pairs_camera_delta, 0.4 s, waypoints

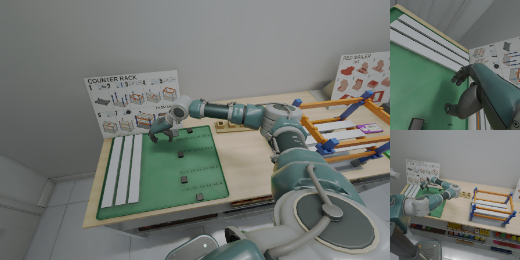R -149 46 707, 1 62 78, -100 -4 4, 50, tips 15 15 124, 23 79 125, 7 79 125, -10 40 66, -22 39 60. Base. Head -26 51. Camera 1532, 0 -63 -78

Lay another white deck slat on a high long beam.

position x=-113 y=+93 z=-7 rotation rx=-0.8 ry=-8.3 rz=-9.5 grip=-1 thumb thumb_x=+0 thumb_y=+0 thumb_z=+0 index index_x=+0 index_y=+0 index_z=+0 middle middle_x=+0 middle_y=-1 middle_z=+0 ring ring_x=+0 ring_y=+0 ring_z=+0 little little_x=+1 little_y=+0 little_z=+0
